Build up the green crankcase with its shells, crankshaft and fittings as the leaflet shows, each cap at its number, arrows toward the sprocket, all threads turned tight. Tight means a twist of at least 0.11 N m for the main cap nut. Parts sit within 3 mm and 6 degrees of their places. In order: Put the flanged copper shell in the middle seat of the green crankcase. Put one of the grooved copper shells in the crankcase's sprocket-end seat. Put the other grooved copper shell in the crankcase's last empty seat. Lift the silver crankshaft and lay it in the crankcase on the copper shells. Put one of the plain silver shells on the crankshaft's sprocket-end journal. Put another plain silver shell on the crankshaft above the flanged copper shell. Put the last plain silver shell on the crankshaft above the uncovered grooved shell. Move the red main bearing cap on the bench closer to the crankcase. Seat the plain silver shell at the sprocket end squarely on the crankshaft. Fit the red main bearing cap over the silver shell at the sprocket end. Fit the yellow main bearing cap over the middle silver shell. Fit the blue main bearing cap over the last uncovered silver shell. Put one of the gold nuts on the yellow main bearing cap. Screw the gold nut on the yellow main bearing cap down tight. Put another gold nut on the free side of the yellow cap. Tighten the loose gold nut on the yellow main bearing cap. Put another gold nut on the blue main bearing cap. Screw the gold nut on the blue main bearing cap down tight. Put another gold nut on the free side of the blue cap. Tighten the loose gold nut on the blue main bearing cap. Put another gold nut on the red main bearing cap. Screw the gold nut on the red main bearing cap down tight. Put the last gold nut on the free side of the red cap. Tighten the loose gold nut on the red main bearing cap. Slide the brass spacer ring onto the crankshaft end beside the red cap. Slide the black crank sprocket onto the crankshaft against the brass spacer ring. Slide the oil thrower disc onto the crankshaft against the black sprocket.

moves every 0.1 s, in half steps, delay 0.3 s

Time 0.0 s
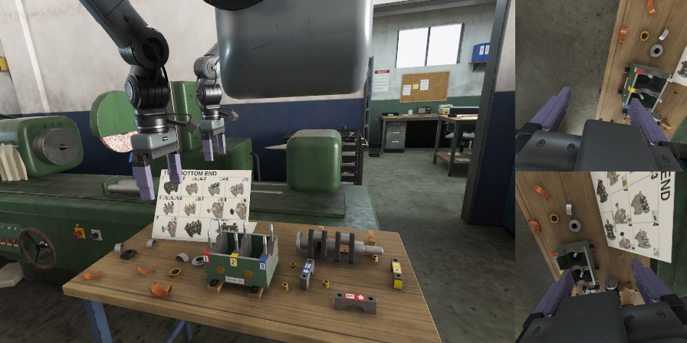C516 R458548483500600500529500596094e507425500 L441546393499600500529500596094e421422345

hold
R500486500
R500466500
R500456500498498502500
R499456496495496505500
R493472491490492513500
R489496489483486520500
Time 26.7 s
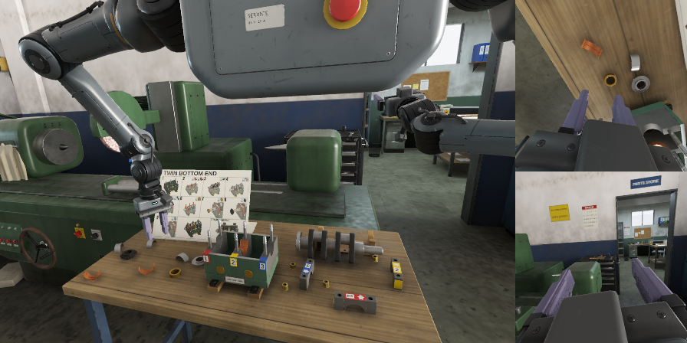C516 R606503473516479596598489482094e634521342 L407602442500600500572500570041e381466417

L468522500500486500500
hold
hold
L500500500
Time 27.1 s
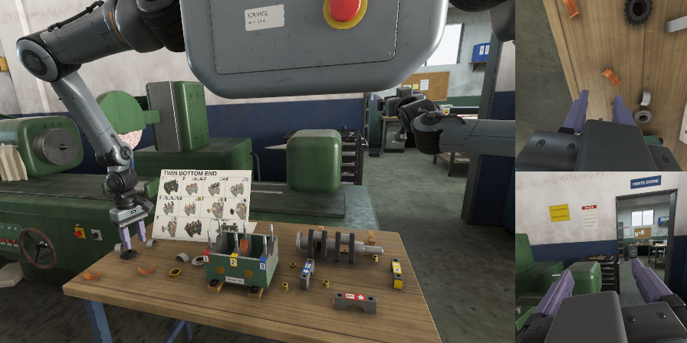C516 R606503473516479597598489482094e634521342 L392608443501600500555500583041e381469415

hold
R500504500 L500504500
R500518500e500518500 L502518500e500518500
R500534500e500536500 L502534500e500534500
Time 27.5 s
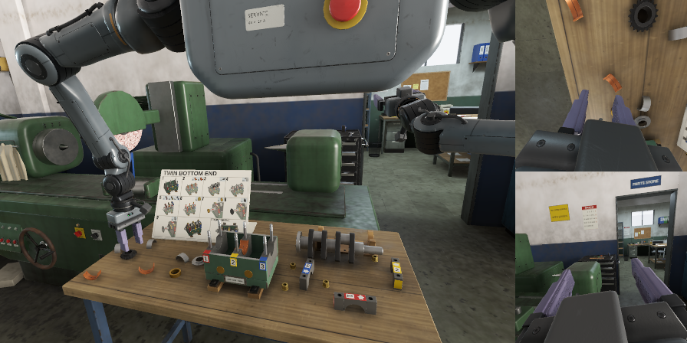C516 R606503473516479596598489482094e634521342 L390610443501600500553500585041e381470414

R500546500e500544500 L500546498e500546498
R500548500e498542500 L498548500e501550494
R500546500e498540498 L500546500e501548494
R500536500e500538500 L500536500e500536502
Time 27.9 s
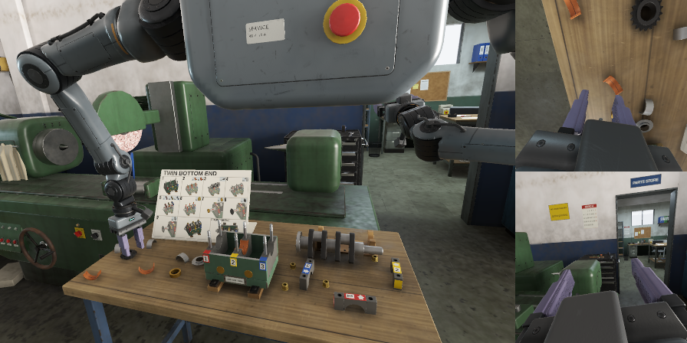C516 R606510473516479596598489482094e634528342 L390617443500600500553500585041e381478413

R500520500e504532503 L500522500e501516510
Le501504510
hold
hold
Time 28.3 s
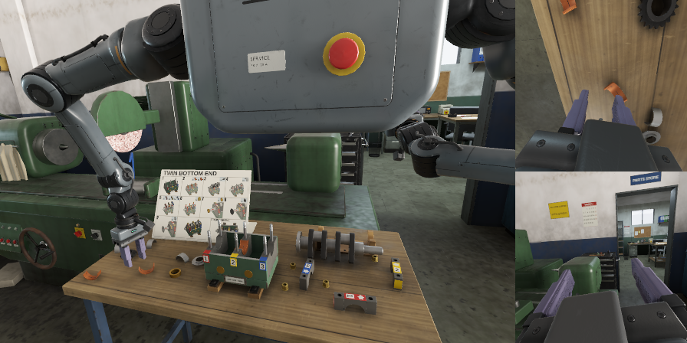C516 R606518473516479596598489482094e634534341 L390624442501600500553500585041e381485413

hold
L500500500
L490498501500494500500
L472498500500488500500
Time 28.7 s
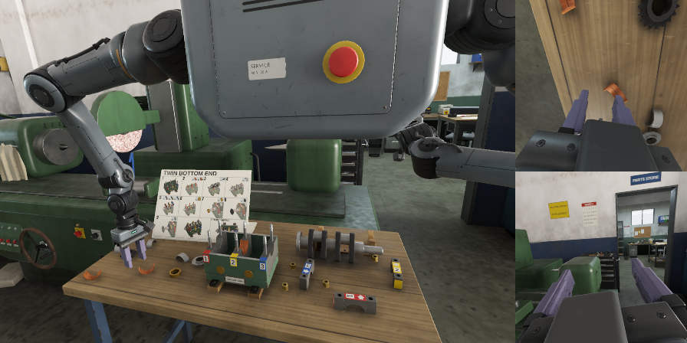C516 R606518473516479596598489482094e634536342 L390625443500600500553500585041e381485414

L460498501500484500500
L460498501500484500500
L462498501500484500500
L462500501500482500500
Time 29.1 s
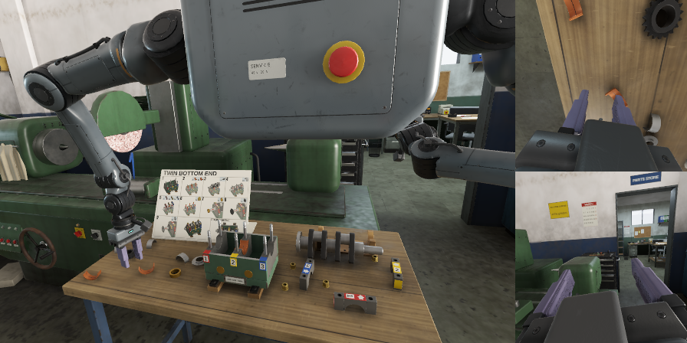C516 R606518473516479596598489482094e634536342 L385624443500600500546500589041e381484414

L462500501500482500500e496508485
L445500501500476502500e492522465
L418498497500466502500e492530453
L405498502502462500500e496546453
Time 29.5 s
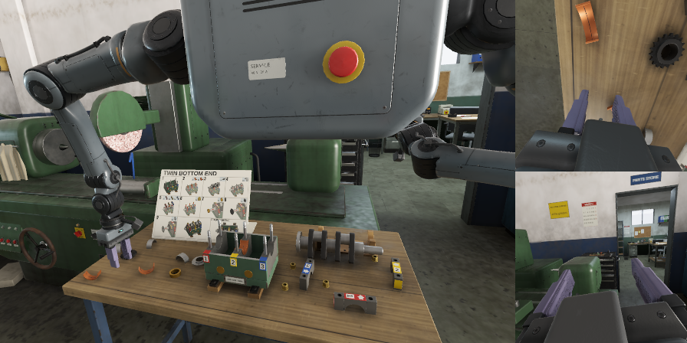C516 R606518473516479596598489482094e634536342 L378624443501600500536500593041e381484414

L409502504502464500500e503562458
L433512501500472502500e512564471
L460518499500482502500e513554490
L482514500500492500500e510532497
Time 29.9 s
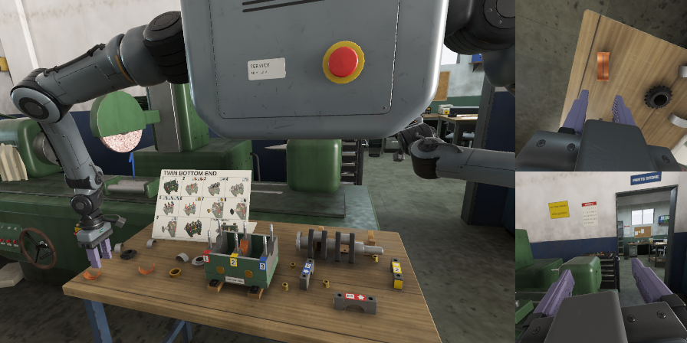C516 R606518473516479597598489482094e634536342 L359624443500600500511500599041e379491405

Le504512501
hold
hold
L496514503500498502500
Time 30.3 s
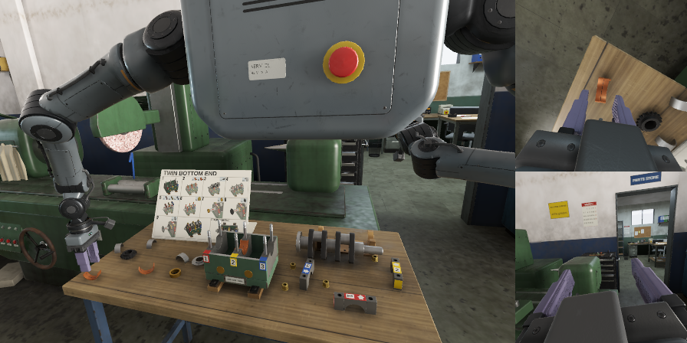C516 R606518473516479596598489482094e634536342 L352627443500600500499500600041e382502402

L496528503500494502500e518544504
L500534502e524550505
L500536498e523542513
L498532500
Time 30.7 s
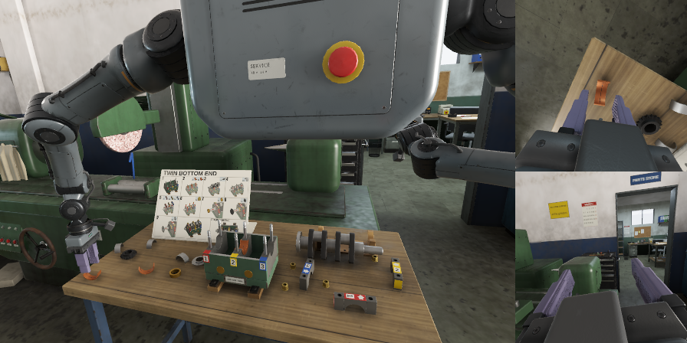C516 R606518473516479596598489482094e634536342 L351629444499600500498500600041e383504402

L498526502
L500514500
L500504500
hold
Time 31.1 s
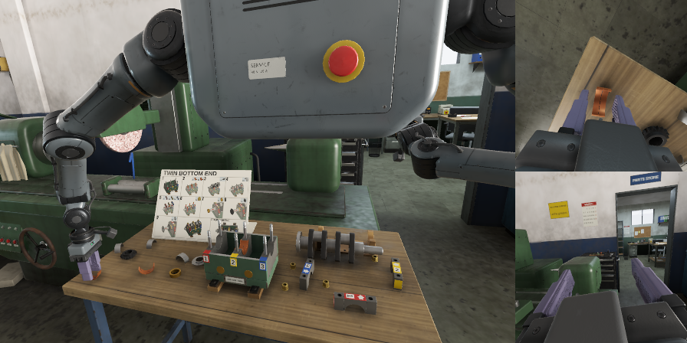C516 R606518473516479596598489481094e634536342 L351636444500600500497500600041e388513404

hold
hold
hold
hold
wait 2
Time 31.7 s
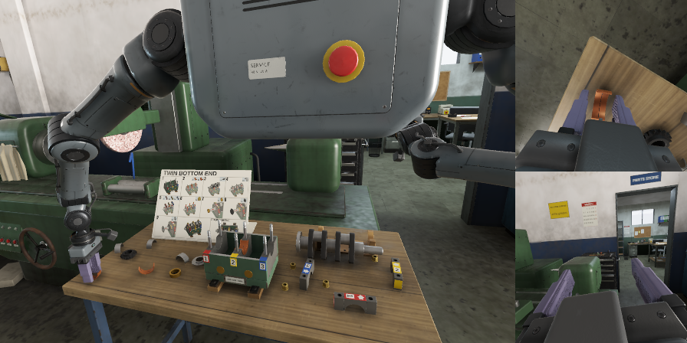C516 R606518473516479596598489482094e634536342 L351637444499600500497500600041e389515406

L500500498500500500460
hold
L498500500
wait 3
L502492500
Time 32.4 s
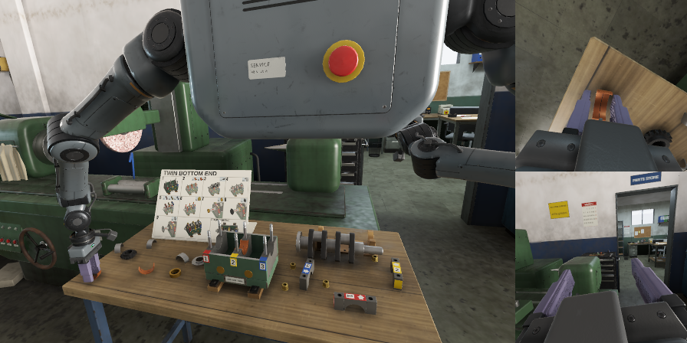C516 R606518473516479596598489482094e634536342 L351637443499600500497500600027e389515405

L502476500
L510466501500506500500
L530464502500516500500
L558468504500530498500
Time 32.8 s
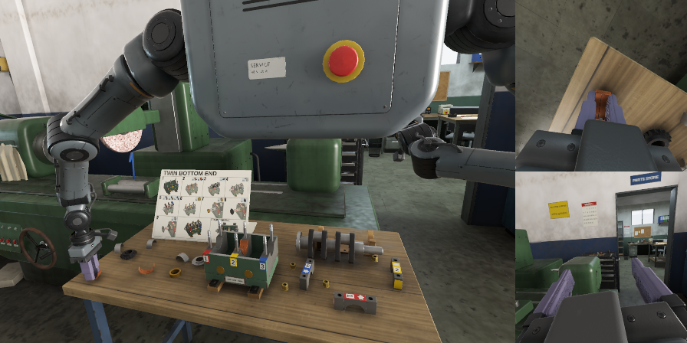C516 R606518473516479596598489482094e634536342 L352637444499600500497500600020e389514405

L584474503498542498500
L598480503498546498500e487474474
L600484503500548498500e494492471
L599488501500550498500
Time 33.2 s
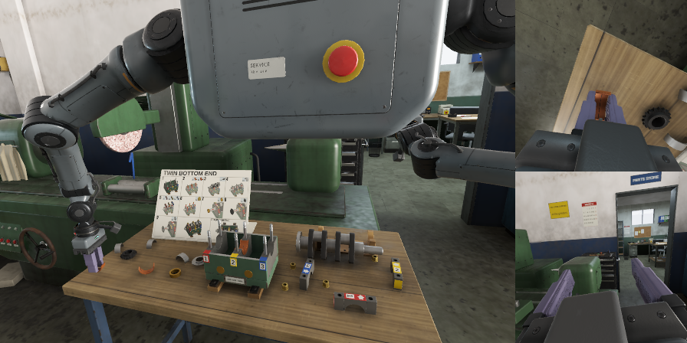C516 R606518473516479596598489482094e634536342 L360628444499600500514500599020e381501399

L596490502500552500500
L598492503498550500500
L598494503498550498500
L598494505500550498500
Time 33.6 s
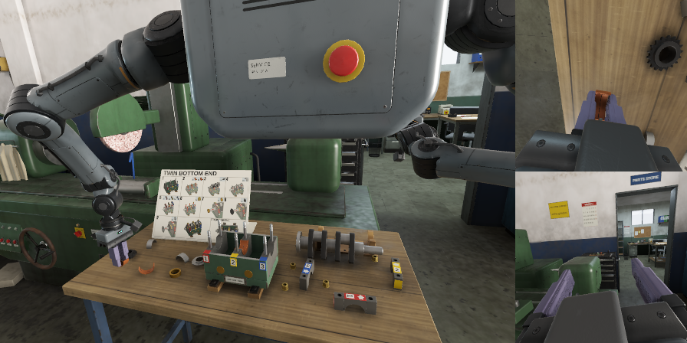C516 R606518473516479596598489482094e634536342 L380625444500600500545500589020e380499395

L598494503500550500500
L597496501500550500500
L595500502498548498500
L580506502498540498500
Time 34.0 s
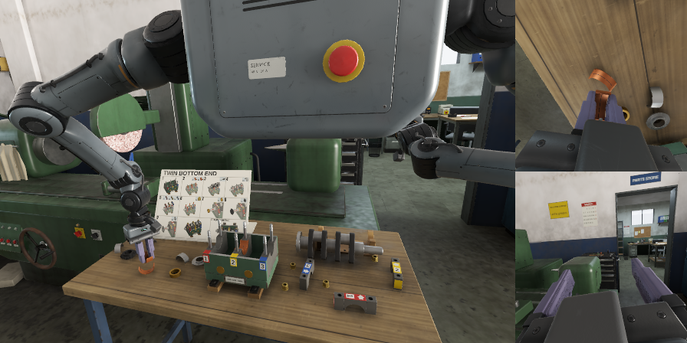C516 R606518473516479596598489481094e634536342 L402623445500600500576500565020e380498399

L556510503500528500500
L530510500500516500500
L512506500
hold
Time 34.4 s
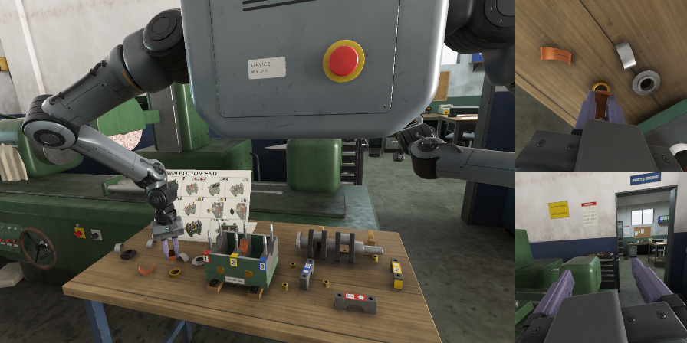C516 R606518473516479596598489481094e634536342 L423624446500600500595500532020e385508401

hold
L500498500
R500492500e500494500 L500492500e497488504
R500478500e500480500 L500478500e497474504
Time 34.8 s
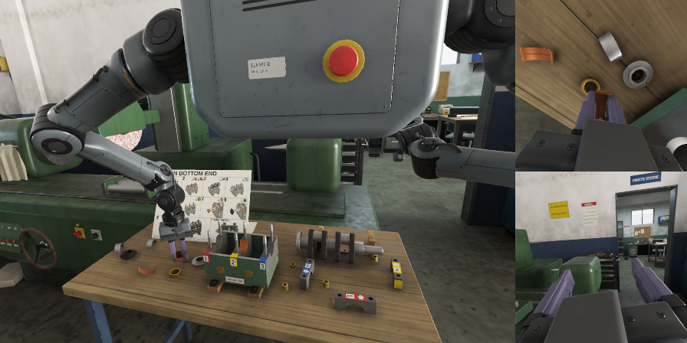C516 R606518473516479596598489482094e634536342 L426625446500600500596500527020e385510401

R500464500e500464500 L500464502e500462502
R500454500e502456500 L498452500e498454500
R500448500e502456502 L500448500e496450501
R500454500e502458500 L500454500e498454502
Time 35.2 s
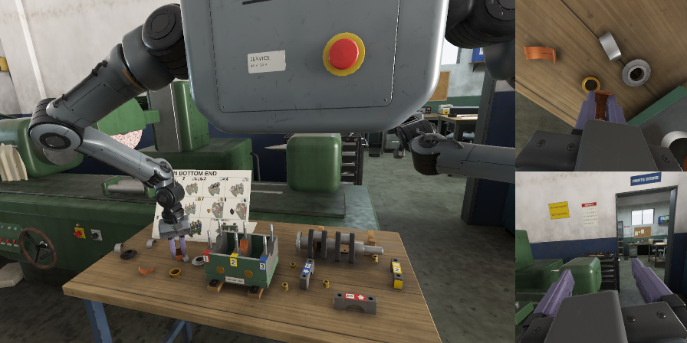C516 R606513473516479596598489482094e634532342 L426620446500600500596500527020e385504402

R500458500e500460500 L500458500e500458500
R500462500e500460500 L500462500e500462498
R500462500e500460500 L500462500e500462500
R500460500e500460500 L500460500e500460500
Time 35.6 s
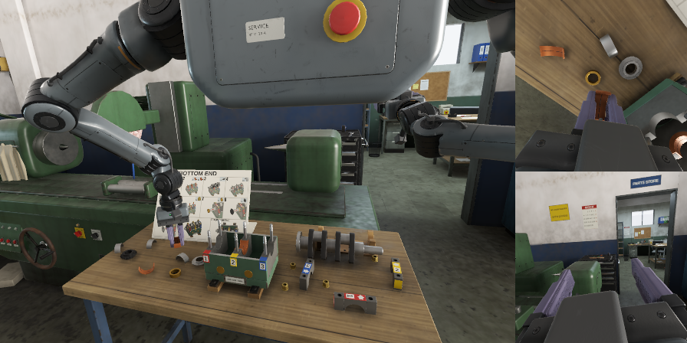C516 R606502473516479596598489482094e635522342 L426609446500600500596500527020e384494402

R500460500e500460500 L500460500e500460500
R500466500e498462500 L498466500e502464498
R500476500e496466497 L500478500e504474497
L500490500e503488496
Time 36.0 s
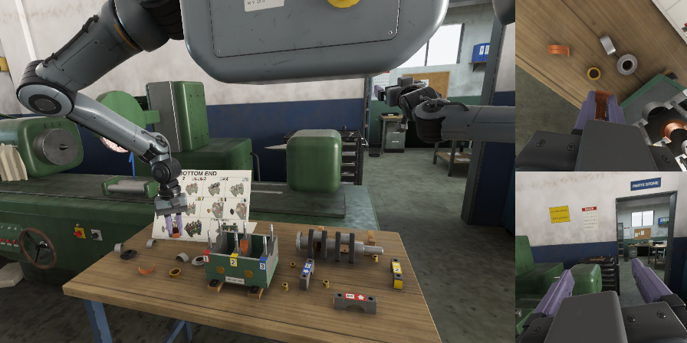C516 R606494473516479596598489482094e635513342 L426600446500600500596500527020e384485402

hold
hold
hold
hold
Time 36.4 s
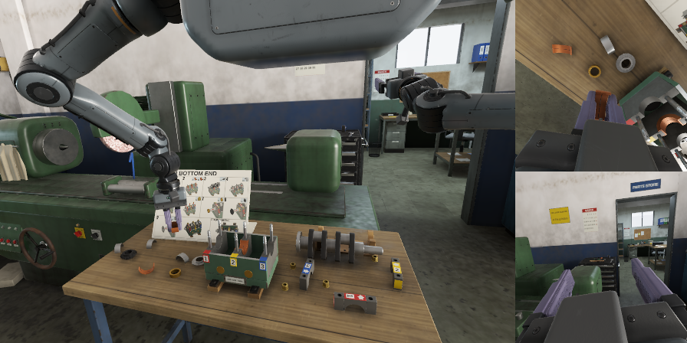C516 R606491473516479597598489482094e634509342 L426598446500600500596500528020e385482402

L518494500500510500500
L538488501500520500500
L562482502500530500500
L577478500500540500500
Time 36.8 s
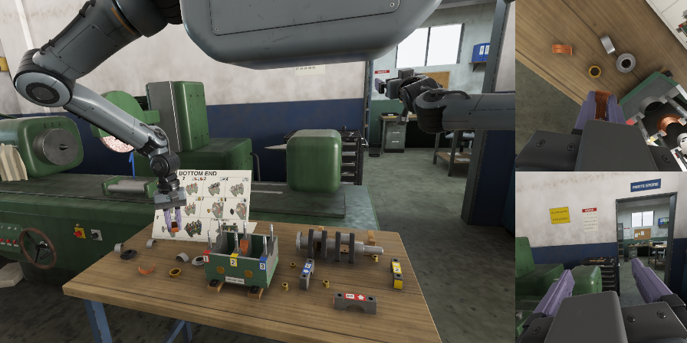C516 R606491473516479596598489482094e634509342 L426598446500600500596500527020e385482402

L587476501500544500500
L589478501500544500500
L580486502500542502500
L564498502500534502500
